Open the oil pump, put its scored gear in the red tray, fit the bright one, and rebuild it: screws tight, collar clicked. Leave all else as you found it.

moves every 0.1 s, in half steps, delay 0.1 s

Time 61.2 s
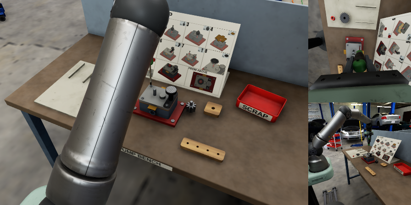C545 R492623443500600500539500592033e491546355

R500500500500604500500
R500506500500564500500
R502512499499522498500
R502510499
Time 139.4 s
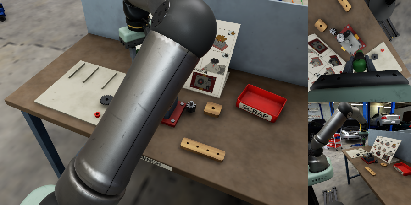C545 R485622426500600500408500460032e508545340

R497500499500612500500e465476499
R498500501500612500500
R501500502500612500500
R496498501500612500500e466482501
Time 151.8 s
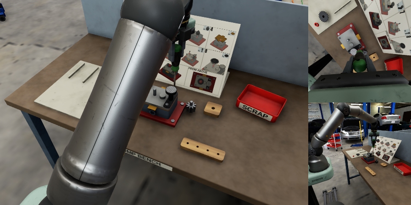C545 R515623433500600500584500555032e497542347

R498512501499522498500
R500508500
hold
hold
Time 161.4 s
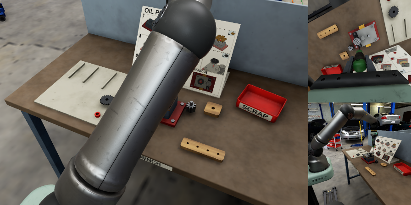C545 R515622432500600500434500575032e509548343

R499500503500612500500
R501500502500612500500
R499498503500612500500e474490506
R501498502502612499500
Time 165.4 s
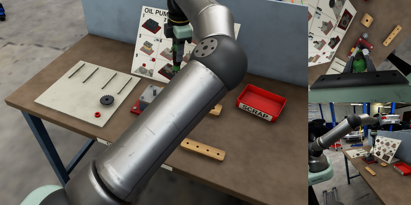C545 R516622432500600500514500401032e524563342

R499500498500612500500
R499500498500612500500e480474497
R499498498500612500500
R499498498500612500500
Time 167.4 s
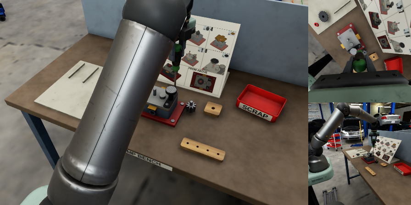C545 R515622433500600501584500555032e497542346

R500512500
hold
R500504500500500500500
hold
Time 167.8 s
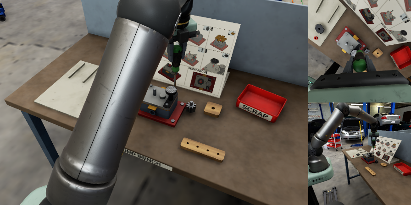C545 R515623433500600501592500538032e495542347

hold
R500504500500452500500
R499504498500404500500e528508493
R499504498500388500500
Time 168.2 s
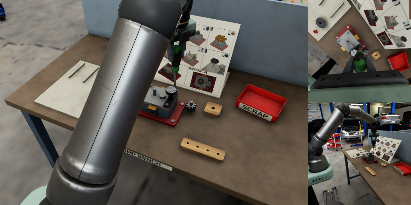C545 R515623433500600500581500559032e496542347

R499504498500386500500
R499504498500386500500e531514492
R501504497500386500500
R503504497500384500500
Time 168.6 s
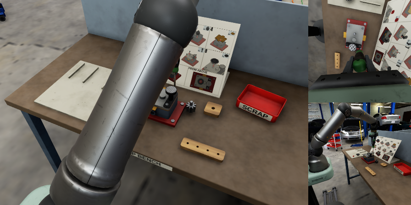C545 R514623432500600500509500600032e502544345

R502504499500384500500e532516494
R502504499500386500500
R504504499500386500500
R502504499500386500500e532522494
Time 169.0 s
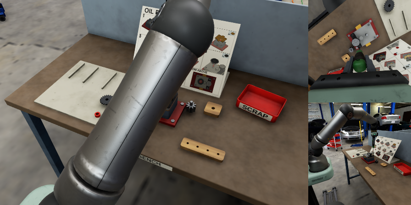C545 R515623432500600500430500572032e508547343

R502504499500386500500
R504504499500386500500
R504504499500384500500e533528496
R504504500500386500500
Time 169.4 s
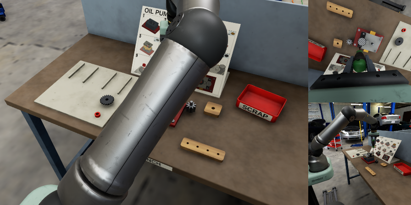C545 R515623432500600500400500494032e514551342

R504504500500386500500
R503504501500386500500e528530500
R503504503500384500500
R503504503500384500500
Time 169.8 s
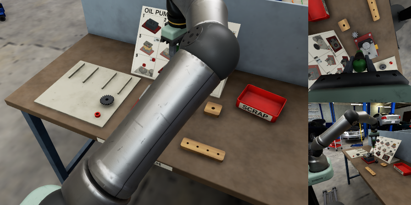C545 R516623432500600500439500421032e520557342

R501504502500386500500e524530501
R501504502500386500500
R503502501501394502500
R503496501501434502500
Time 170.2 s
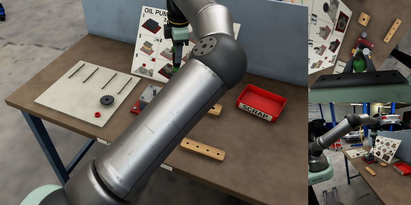C545 R516623432500600500519500402032e524563342

R500488500500484500500
R500488500500542500500e494492500
R499494498500588500500e488484498
R501500497500608500500
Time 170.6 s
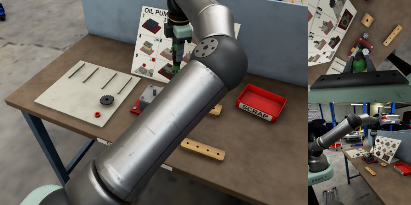C545 R516621432500600500514500401032e524563342

R499498498500612500500
R499498498500612500500e480474499
R499500498500612500500
R497500499500612500500
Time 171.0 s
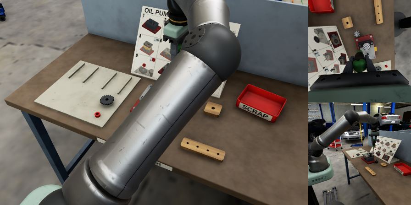C545 R516621432500600500435500424032e520558342

R497498499500612500500e477478501
R497500499500612500500
R498500501500612500500
R498498501500612500500e475480503
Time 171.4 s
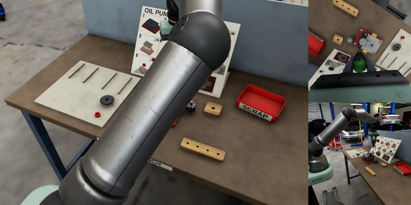C545 R515622432500600500400500500032e515552342

R498500501500612500500
R500500500500612500500
R496498501500612500500
R498500501500612500500e476486505
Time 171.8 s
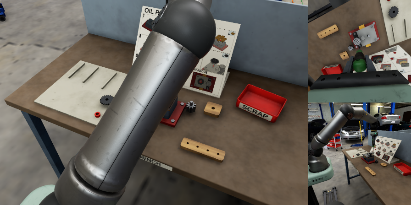C545 R515622432500600500434500575032e509548343

R501500502500612500500
R501500502500612500500
R499498503502612499500e474488506
R501500502502612499500
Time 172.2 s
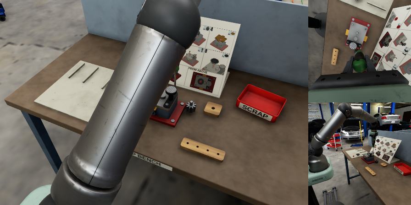C545 R515622432500600500514500599032e502545345

R503500501500612500500
R501500502500612500500
R501502502500604500500e481494507
R501506502500564500500
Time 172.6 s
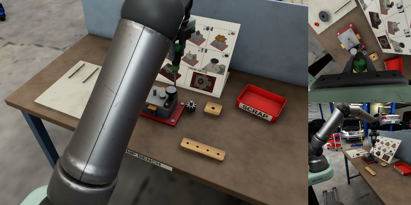C545 R515622433500600500584500555032e497542347

R500512500500522500500
hold
hold
R500504500
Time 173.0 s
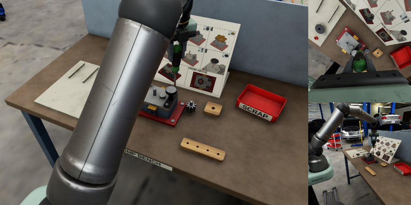C545 R515623433500600500592500538032e496542347

hold
R500504500500492500500
R500504500500452500500
R499504498500410500500
R499504498500390500500e529510491
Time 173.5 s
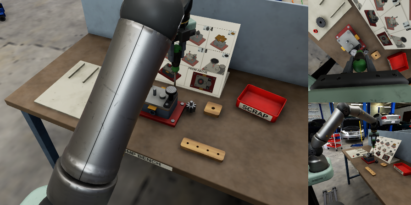C545 R515623433500600500580500559033e496542347

R501504497500386500500
R501504497500386500500
R501504497500386500500e531514492
R502504499500386500500
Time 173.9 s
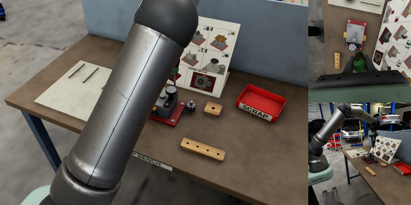C545 R514623432500600500509500600033e502544345

R504504499500386500500
R502504499500386500500e532518494
R502504499500386500500
R504504499500386500500
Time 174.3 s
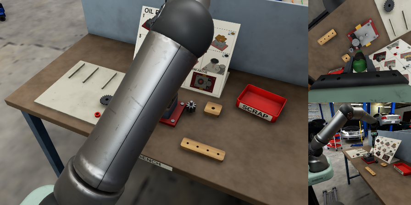C545 R515623432500600500430500572032e508547343

R504504499500386500500e532522494
R504504499500386500500
R504504500500384500500
R504504500500384500500e532530498
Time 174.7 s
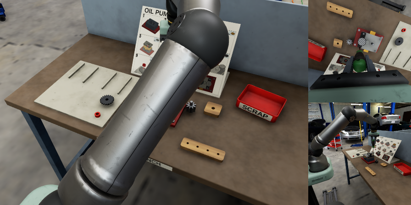C545 R515623432500600500400500494033e514551342

R503504501500386500500
R504504500501386502500
R503504501500386500500e528532500
R503504503500386500500
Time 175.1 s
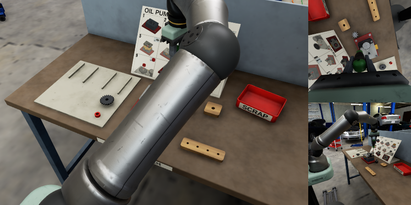C545 R516623432501600500448500415033e521559342

R503504503500386500500
R501504502500386500500e520530503
R501502502500394500500
R503496501501434502500
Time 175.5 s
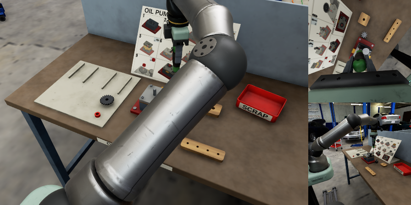C545 R516623432501600500519500402033e524563342

R502488499501484502500
R500488500500542500500
R499496498500588500500e488480498
R499498498500608500500
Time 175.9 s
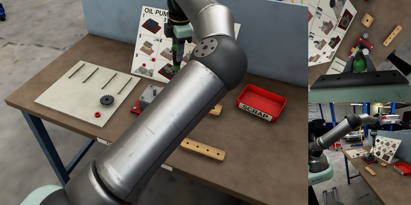C545 R516621432500600500514500401032e524563342

R501498497500612500500
R499500498500612500500e480476499
R499500498498612501500
R499500498500612500500
